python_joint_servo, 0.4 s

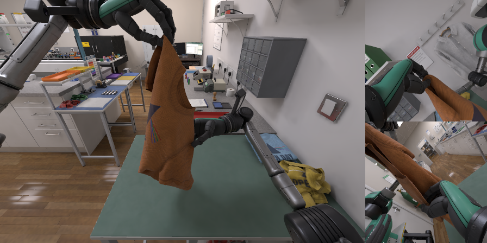R joints 44 13 -19 73 112 -101 17, 421 -23 1186, -88 47 -10, 47 88 -1, 9, tips 15 36 123, 21 59 125, 4 62 125, -12 58 122, -28 60 109. L joints 86 34 -43 77 140 -77 -52, 450 38 1430, -6 -72 -70, 22 67 -71, 0, tips 17 -46 121, 20 -60 126, 5 -57 125, -12 -53 121, -28 -55 109. Torso joints 367. Base. Head 0 30. Camera 102 0 1448, 85 0 -52, 0 -100 0
right.servo_j([0.776, 0.219, -0.325, 1.269, 1.958, -1.767, 0.303])
right.gripper.move(0.009)
right.move_thumb(0.015, 0.036, 0.123)
right.move_index(0.021, 0.059, 0.125)
right.move_middle(0.004, 0.062, 0.125)
right.move_ring(-0.012, 0.058, 0.122)
right.move_little(-0.028, 0.060, 0.109)
left.servo_j([1.496, 0.589, -0.756, 1.347, 2.445, -1.342, -0.912])
left.gripper.move(0.000)
left.move_thumb(0.017, -0.046, 0.121)
left.move_index(0.020, -0.060, 0.126)
left.move_middle(0.005, -0.057, 0.125)
left.move_ring(-0.012, -0.053, 0.121)
left.move_little(-0.028, -0.055, 0.109)
torso.move(0.367)
base.move(0.000, 0.000, 0.000)
head.move(0.000, 0.525)

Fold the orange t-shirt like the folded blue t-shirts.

right.gripper.move(0.000)
right.move_thumb(0.018, 0.060, 0.113)
right.move_index(0.020, 0.046, 0.120)
right.move_middle(0.004, 0.054, 0.122)
right.move_ring(-0.012, 0.056, 0.122)
right.move_little(-0.027, 0.058, 0.109)
left.move_thumb(0.018, -0.061, 0.114)
left.move_index(0.021, -0.045, 0.120)
left.move_middle(0.005, -0.052, 0.122)
